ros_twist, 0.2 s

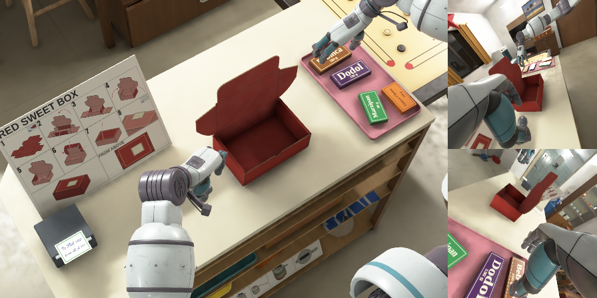R 812 -317 101, 16 -3 -99, 16 99 -1, 87, tips 21 4 154, 30 112 155, 6 111 155. L 606 260 190, 1 -20 -98, -50 85 -18, 16, tips 24 -33 133, 26 -84 136, 9 -54 93. Base. Camera -32 662 1627, 42 -29 -86, -55 -84 1

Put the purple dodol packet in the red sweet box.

right_twist: {linear: {x: -0.025, y: -0.014, z: -0.013}, angular: {x: 0.02, y: 0.06, z: -0.71}}
right_gripper: {position: 0.082}
right_thumb: {thumb_x: 0.000, thumb_y: -0.006, thumb_z: 0.000}
right_index: {index_x: 0.000, index_y: 0.000, index_z: 0.000}
right_middle: {middle_x: 0.000, middle_y: -0.015, middle_z: 0.001}
left_twist: {linear: {x: 0.000, y: 0.000, z: 0.000}, angular: {x: 0.00, y: 0.00, z: 0.00}}
left_gripper: {position: 0.016}
left_thumb: {thumb_x: 0.000, thumb_y: 0.000, thumb_z: 0.000}
left_index: {index_x: 0.000, index_y: 0.000, index_z: 0.000}
left_middle: {middle_x: 0.000, middle_y: 0.000, middle_z: 0.000}
cmd_vel: {linear: {x: 0.000, y: 0.000}, angular: {z: 0.00}}
